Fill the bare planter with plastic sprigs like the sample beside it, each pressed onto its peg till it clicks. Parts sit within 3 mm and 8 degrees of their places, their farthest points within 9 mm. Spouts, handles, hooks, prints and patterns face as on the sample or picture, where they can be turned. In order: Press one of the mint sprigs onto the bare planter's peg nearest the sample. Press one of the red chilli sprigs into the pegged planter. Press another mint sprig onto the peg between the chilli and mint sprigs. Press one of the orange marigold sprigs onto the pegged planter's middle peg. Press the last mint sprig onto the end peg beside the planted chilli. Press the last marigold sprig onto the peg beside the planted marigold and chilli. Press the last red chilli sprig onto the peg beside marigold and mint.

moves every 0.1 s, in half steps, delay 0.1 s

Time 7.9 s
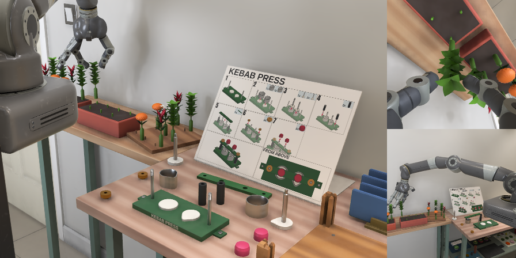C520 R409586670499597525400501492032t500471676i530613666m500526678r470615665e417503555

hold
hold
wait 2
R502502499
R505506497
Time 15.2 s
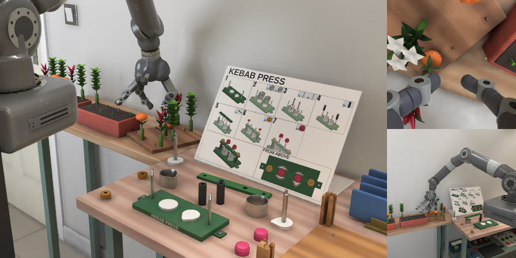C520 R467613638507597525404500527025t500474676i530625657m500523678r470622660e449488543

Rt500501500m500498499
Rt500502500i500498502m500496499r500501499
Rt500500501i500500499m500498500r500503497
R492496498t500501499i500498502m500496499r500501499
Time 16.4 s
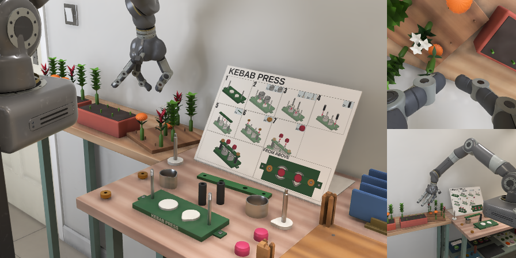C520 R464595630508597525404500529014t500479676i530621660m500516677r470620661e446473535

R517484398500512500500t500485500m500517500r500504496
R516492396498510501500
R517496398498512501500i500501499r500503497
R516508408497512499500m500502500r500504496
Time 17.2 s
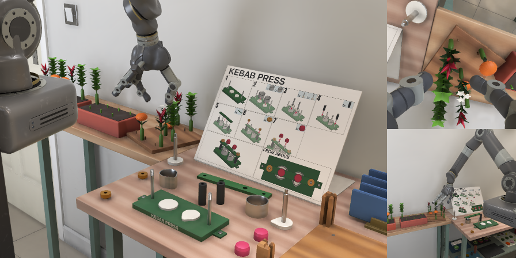C520 R470595594511597524410500543050t500462676i530625657m500536678r470621661e446452516

hold
R498500501
Rr500503497
hold
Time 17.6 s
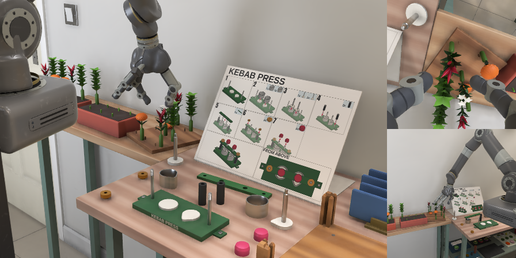C520 R470596594511597523410500543050t500462676i530625657m500536678r470620661e446453517

R503504505r500503497
R503510510r500503497
R507520517r500506494
R508530518502502499500
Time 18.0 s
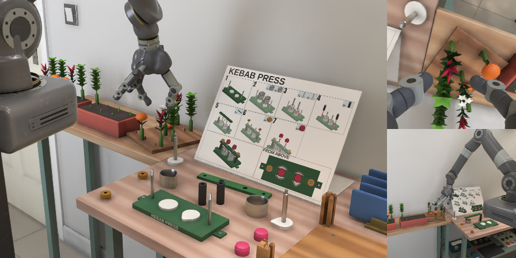C520 R471598596511597523410500543050t500462676i530625657m500536678r470618663e446454518

R506532510
R502528503
R500520500
R499514498t500504500m500496500
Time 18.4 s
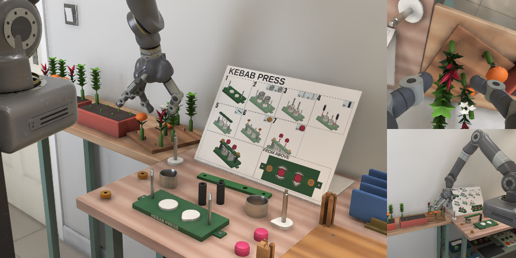C520 R472605598512597523410500544050t500462676i530625657m500536678r470619662e447459523

R500508500t500512500m500489500
R500504500m500489500
Rt500512500m500489500
Rt500504500m500497500
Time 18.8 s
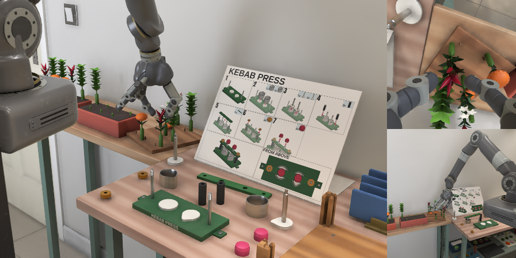C520 R472606598512596524410500544033t500471676i530625657m500527678r470619662e448460524

Rt500500499i500497503m500497499r500504497
Ri500495504r500502498
Rt500503499i500494505m500494498r500500499
Rm500495499r500498501
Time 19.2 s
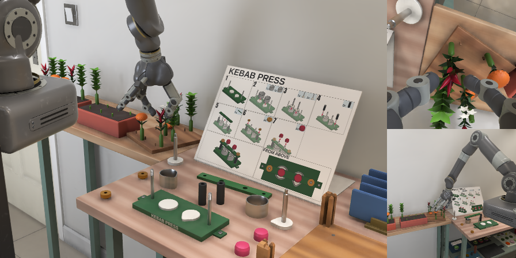C520 R472606598512596524410500544032t500471676i530621660m500527678r470620661e448460524

Ri500495504r500494504
R500490500i500495504
R500476500
R498454501i500497502r500497502
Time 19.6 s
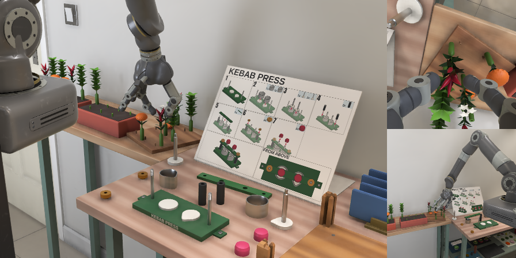C520 R472605598512596524410500544031t500472676i530616664m500526678r470615664e447460524

R494436506500498500500
R487422517498496501500
R477416532498492501500
R463428552500488500500
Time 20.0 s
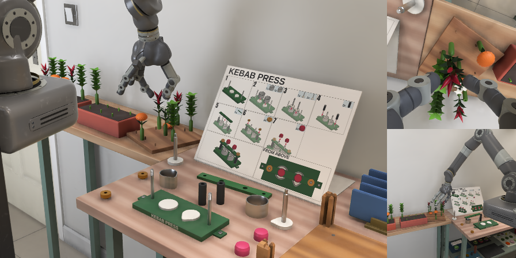C520 R470590600511597524409500542030t500472676i530613666m500526678r470613665e446453517

R450448566500484500500
R445468576500482500500
R443484581500482500500
R440494581500482500500
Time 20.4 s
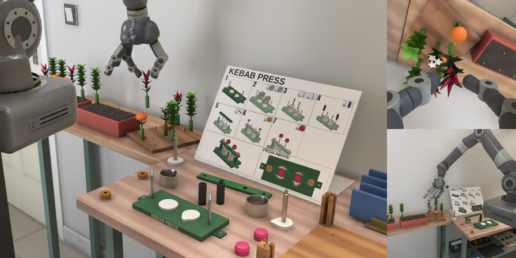C520 R459579615508597525405500530030t500472676i530614666m500526678r470613665e442453518

R440500581500480500500
R439504582500480500500
R440506581501482502500
R441512578503482501500
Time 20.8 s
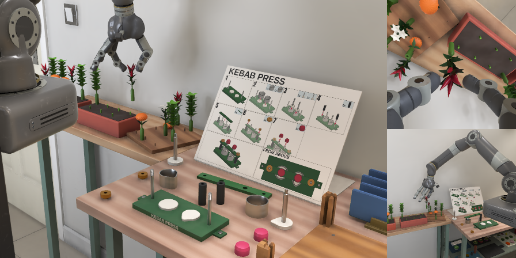C520 R445579634504597525401500515030t500472676i530614666m500526678r470613665e440462529

R445518573502482499500
R454530561502484499500
R466538545503488501500
R482534524
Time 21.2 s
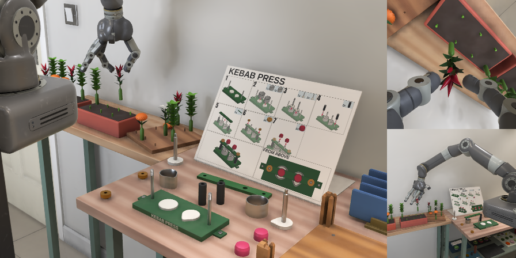C520 R434585649501597525400500503030t500473676i530614666m500526678r470613665e436475540

R495524507
R500512500
R502504499500500500500
hold
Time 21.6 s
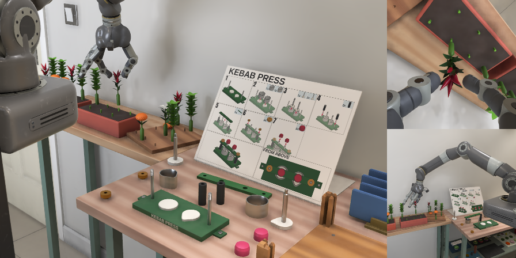C520 R432589651500597526400500501030t500473676i530614666m500526678r470613665e435480544

hold
R499502498
R499504498
R501506497
R501506497
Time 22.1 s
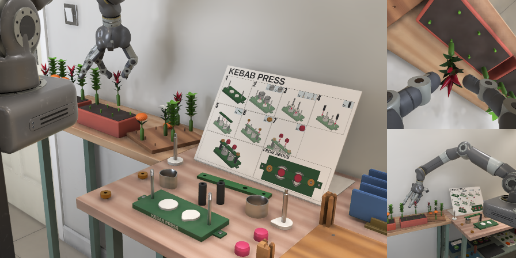C520 R432590651500597526400500501030t500473676i530614666m500526678r470613665e435480544

R501506497
R499508498
R500512500
R500512500
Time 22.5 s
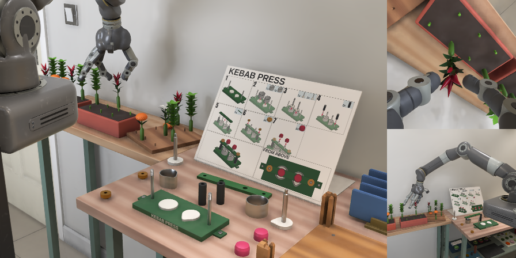C520 R432592650500597526400500501030t500473676i530614666m500526678r470613665e435481544

R500508500
hold
hold
hold
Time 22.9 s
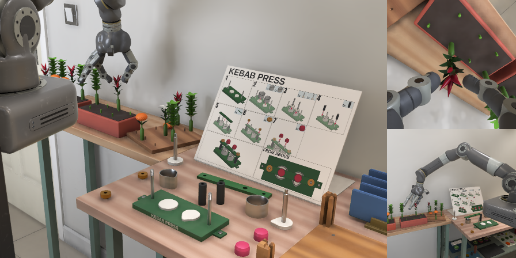C520 R432593650500597526400500501030t500472676i530614666m500526678r470613665e435482544

R500504500t500505498m500491497
R500510500t500509497i500495503m500484495r500496503
R500514500t500512496i500492505m500480493r500494504
R500514500i500492505r500493505
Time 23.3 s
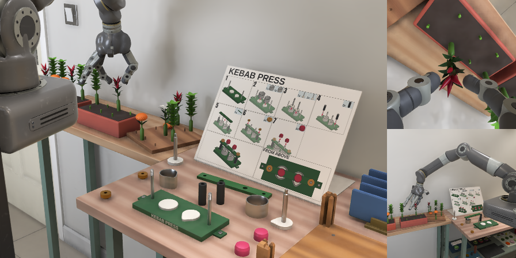C520 R432595650500597526400500501030t500473676i530611667m500526678r470612667e435482545

R499516498i500492505r500492505
R500518500i500492505m500481494r500492505
R499518498i500492504r500492505
Ri500494503r500492504
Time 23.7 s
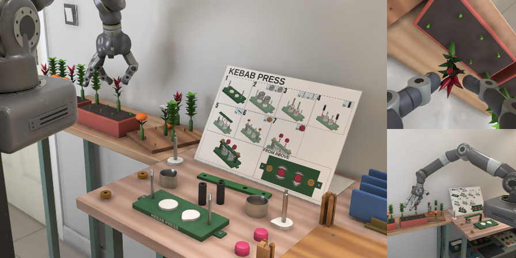C520 R432595650500596526400500501029t500473675i530602673m500526677r470603672e435483545

hold
Ri500496502
Rr500498501
R499510498
R499502498
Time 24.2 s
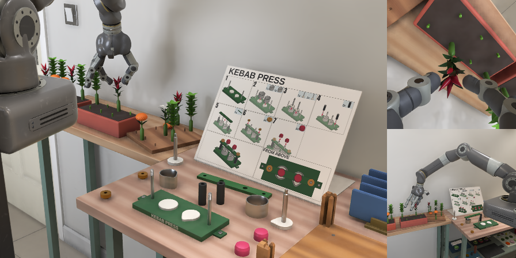C520 R432595650500596526400500501030t500473675i530595676m500525677r470596676e435483545

R498496501
R498492501
R499492498
hold
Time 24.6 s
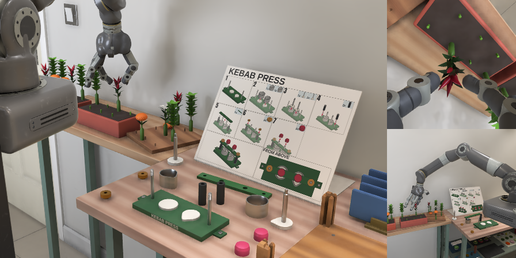C520 R432595650500597525400500501030t500472676i530595676m500525678r470595676e435482545

hold
R500496500t500506498m500491497
R500498500t500501500m500499500
Rt500498500m500502500
Rt500497500m500503500
R499492498t500496500m500504500
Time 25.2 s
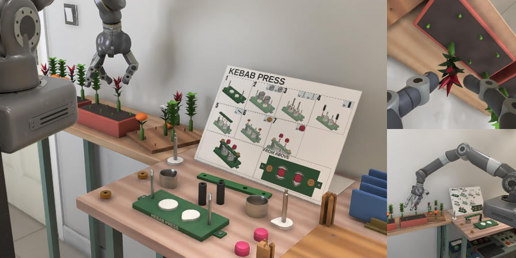C520 R432594650500597526400500501034t500470676i530595677m500527678r470595676e435482545

R502482496t500492500i500509496m500508500r500508496
R513468486500502500500t500491500i500517491r500517491
R528458472500506500500t500494500i500521487m500506500r500517490
R547462457500510500500t500498500i500519487r500516489
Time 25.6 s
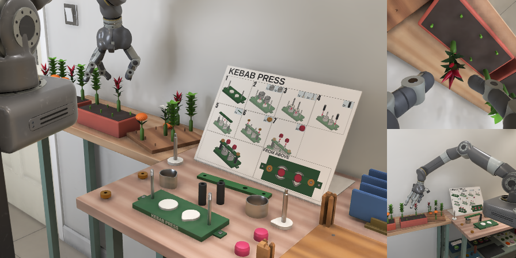C520 R434589648501597526400500503048t500463676i530606671m500534678r470606671e436479543

R560476444500512500500r500513490
R568490438500514500500i500509492r500512491
R569498435498514501500
R569504435498514501500i500503497r500504496
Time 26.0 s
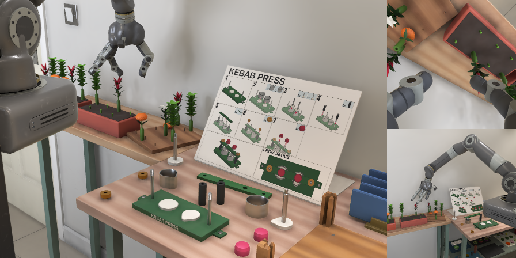C520 R448585636503596526401500512051t500462676i530621660m500536678r470622659e441468534

R570508434500516500500i500505496
R570510434500516500500i500505496r500501499
R569512435498514501500i500505496r500505496
R570514437497514499500r500505496
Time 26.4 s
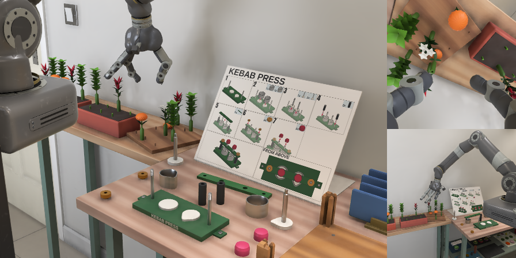C520 R463586621506596526403500524051t500462676i530624658m500536678r470621660e447461525

R566518439499514498500i500501499
R555518447500512500500
R543522459500510500500
R527522475
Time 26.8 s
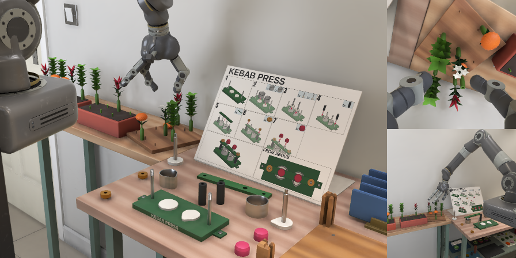C520 R477590608509596525406500533051t500462676i530625657m500536678r470624658e452459519

R512518489
R504510495500502500500
hold
hold
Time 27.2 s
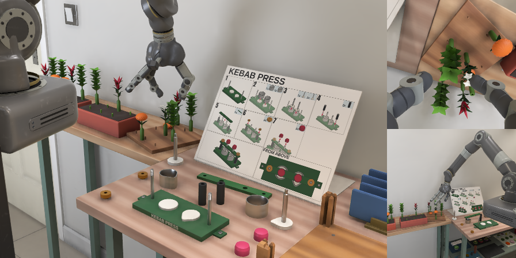C520 R480594606509596525407500535051t500462676i530625657m500536678r470624658e454459519

hold
R503506510
R506516518497500499500
R506528518
R505534513
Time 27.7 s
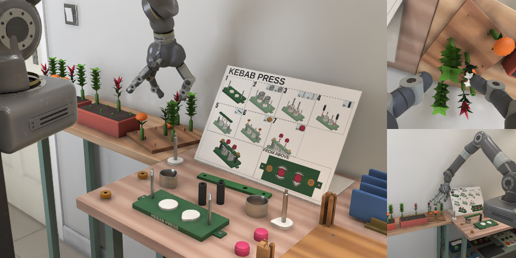C520 R480595608509597524407500536051t500462676i530625657m500536678r470624658e455462521

R503528505
R500520500t500505500m500495500r500501499e497510511
R499512498t500513500m500488500e495504507
Rm500488500e499502503
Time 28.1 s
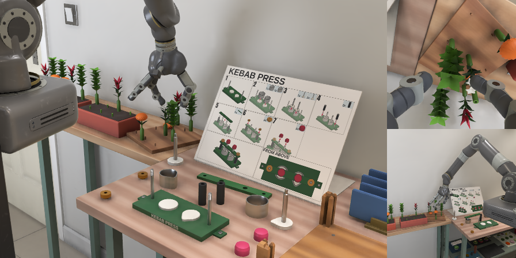C520 R481602609509597524407500536050t500462676i530625657m500536678r470623658e455466525

Rt500513500m500487500
R502500499t500502499i500499500m500497499
Rt500501499i500497503m500496498r500499500
Ri500494505r500498502
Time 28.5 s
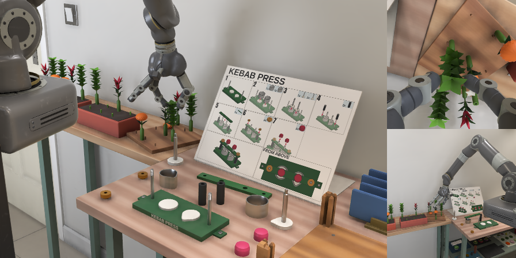C520 R481602609509597524407500535031t500472677i530624657m500527679r470623659e455466525

Rt500504499i500493506m500494499r500497502
Ri500496504m500495499
R500498500
R500488500i500503497r500502498
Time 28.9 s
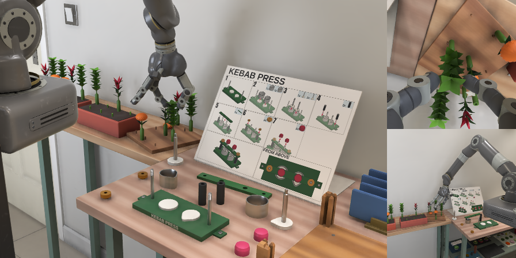C520 R481602609509597524407500535030t500472676i530615665m500525678r470616664e455466525

R500474500
R500452500i500498501
R500430500i500495503
R497412502500498500500
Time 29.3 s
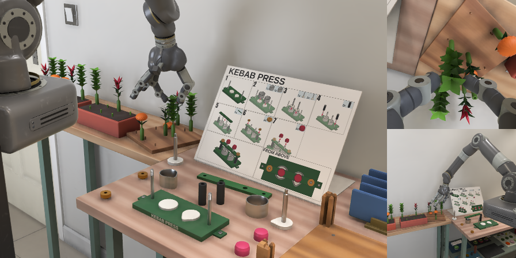C520 R481596609510597524407500535030t500473676i530617663m500525678r470613667e454463522

R494402506
R483400514498496501500
R472406523498494501500
R456418537500492500500
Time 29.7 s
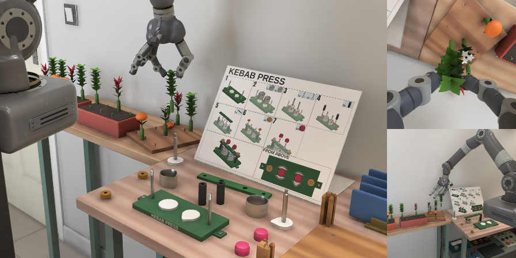C520 R479575611509597524406500534029t500473676i530613666m500525678r470613667e450454515

R445430548500490500500
R434448557500486500500
R429464564500484500500
R425478566500484500500
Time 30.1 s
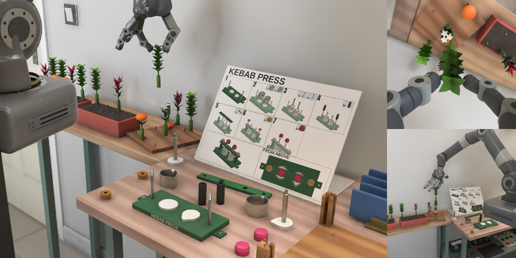C520 R467559621507597525403500526029t500473676i530613666m500525678r470613667e445451515

R421484567500484500500
R421486567500484500500
R422486566501484502500
R423490567501484502500
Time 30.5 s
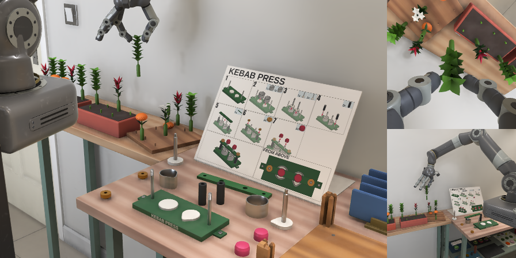C520 R450555636504597525401501513029t500473676i530613666m500525678r470613667e440457525

R423494567502484499500
R422510566502484499500
R428528560503484501500
R444548551501486502500
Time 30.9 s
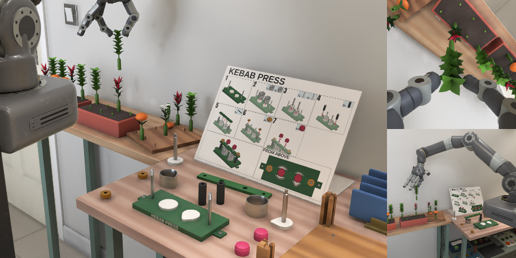C520 R432554650501597525400500501029t500473676i530613666m500525678r470613667e433467536

R460562539500490500500
R473574525502494499500
R482580513
R491578505503498501500
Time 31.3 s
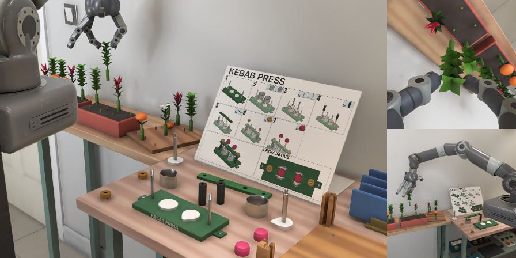C520 R422568660498597525400500493029t500473676i530613666m500525678r470613667e428480546

R499572503
R503552501
R502532499
R499514498
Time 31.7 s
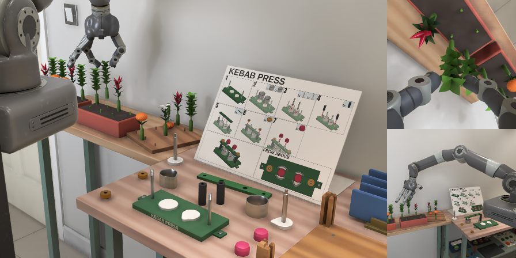C520 R421583661498597526400500492029t500473676i530613666m500525678r470613667e429487549

hold
hold
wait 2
R502502499
R502504496
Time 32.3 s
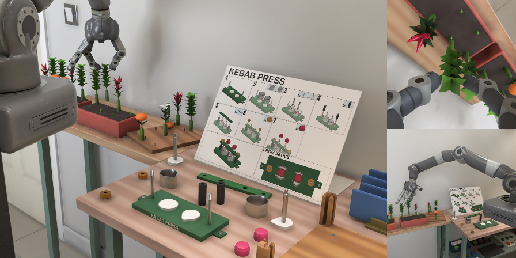C520 R421585660498597526400500492029t500473676i530613666m500525678r470613667e429487549

R501506495
R502506496
R501508497
R501510497
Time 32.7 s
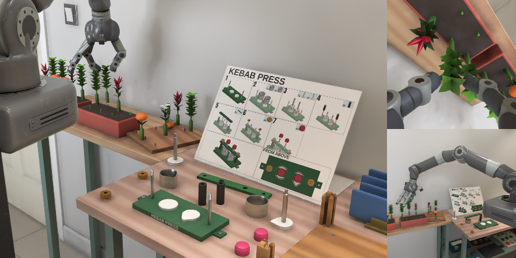C520 R421586660498597526400500492029t500473676i530613666m500525678r470613667e429487549

R500512500
R500512500
R500508500
hold
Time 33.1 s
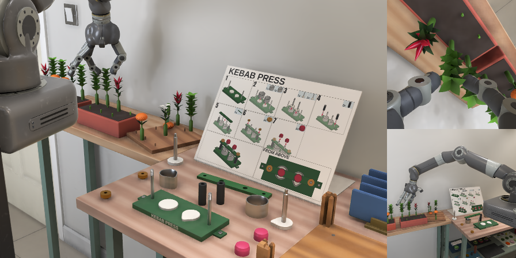C520 R421589660498597526400500492029t500473676i530613666m500525678r470613667e430488549

hold
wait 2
R500504500t500506498m500490497r500505496
R500510500t500510497i500496503m500484495r500503498
R500514500t500512496i500494504m500480493r500499500
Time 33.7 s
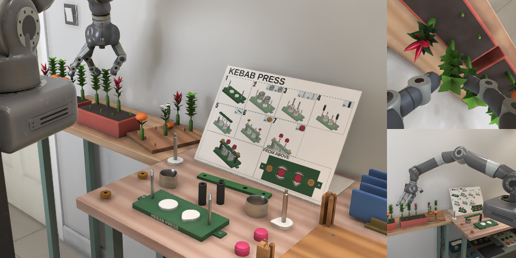C520 R421590660498597526400500492030t500472676i530613666m500526678r470613667e430489549

R500514500i500493505r500498502
R501516497t500512496i500492505r500496503
R501518497i500492505r500492505
R499518498i500492505r500494504
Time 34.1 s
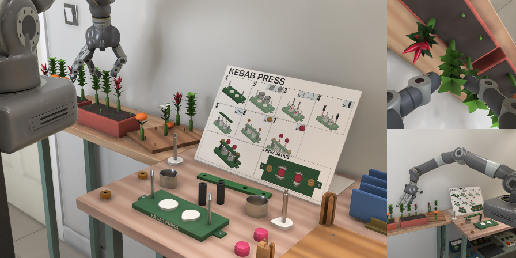C520 R421591660498596527400500492029t500473676i530606670m500525678r470612668e430490549

Ri500492504r500497502
Rr500497502
hold
R499516498i500498501r500499501
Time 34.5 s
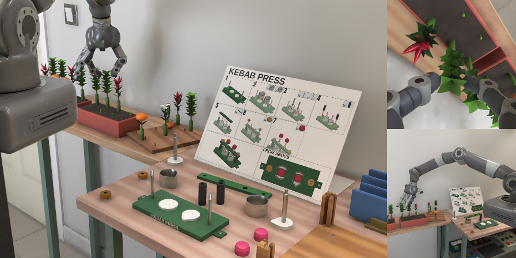C520 R421591660498596527400500492029t500473676i530596676m500525678r470606672e430490549

R499508498
R499500498
R499496498r500503498
R499492498
R499492498
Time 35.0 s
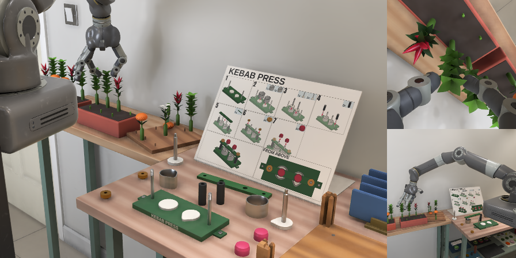C520 R421591660498597526400500492029t500472676i530595676m500525678r470606672e430489549

R499492498
Rr500499500
hold
Rt500510497m500486496
R499496498t500503499m500495499r500501500
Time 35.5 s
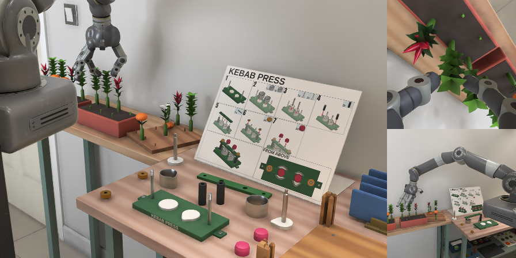C520 R421591660498597526400500492030t500472676i530595677m500525678r470606671e430489549

R499498498t500499500m500501500
Rt500498500m500502500r500501500
Rt500497500m500503500
R501490497t500496500m500504500
R502480496t500491500i500515492m500509500r500507495
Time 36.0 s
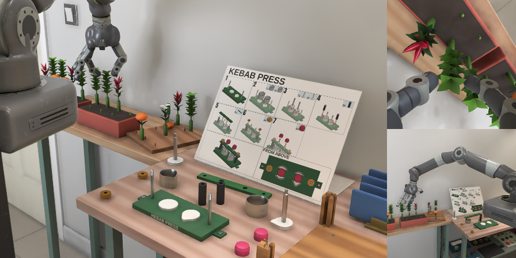C520 R421591660498597526400500492035t500469676i530595677m500527678r470608670e430489549

R507462489500504500500t500493500i500520488r500511492
R514452476500506500500i500521487r500509493
R530460455500510500500i500516489
R542480437498516501500i500512491r500505496
